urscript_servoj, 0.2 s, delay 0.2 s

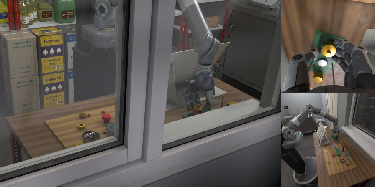R joints -27 58 -32 76 15 65 148, 719 94 894, 1 0 -100, -100 -5 -1, 42, tips 0 -32 176, 30 25 177, 0 34 178, -30 25 177. Torso joints 803. Base. Camera 1801 -945 1641, -75 51 -43, 54 84 6
servoj([-0.4734, 1.0068, -0.5538, 1.3251, 0.2666, 1.1278, 2.5906])
rq_move(184)
set_thumb([0.000, -0.032, 0.176])
set_index([0.030, 0.025, 0.177])
set_middle([0.000, 0.034, 0.178])
set_ring([-0.030, 0.025, 0.177])
set_torso([0.803])
set_base([0.000, 0.000, 0.0000])

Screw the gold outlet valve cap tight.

servoj([-0.4510, 0.9927, -0.5119, 1.3300, 0.2289, 1.1117, 2.4496])
rq_move(169)
set_thumb([0.000, -0.037, 0.176])
set_index([0.030, 0.031, 0.177])
set_middle([0.000, 0.039, 0.178])
set_ring([-0.030, 0.030, 0.177])
set_base([0.000, 0.000, 0.0002])
